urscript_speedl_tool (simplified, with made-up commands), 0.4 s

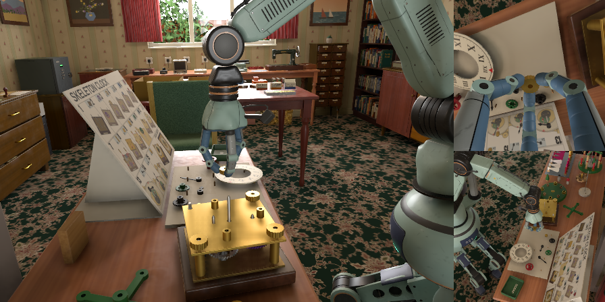R -9 264 645, 0 100 -1, -68 -1 -73, 19, tips 0 -16 146, 16 9 147, -15 9 147. Base. Camera 360, -1 33 94, 100 2 0

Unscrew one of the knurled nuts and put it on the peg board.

speedl(in_tool([-0.008, -0.020, 0.121, 0.01, -0.01, 1.52]), a=5)
rq_move(248)
set_thumb([0.000, 0.000, 0.000])
set_index([0.000, 0.000, 0.000])
set_middle([0.000, 0.000, 0.000])
set_base([0.000, 0.000, 0.000])
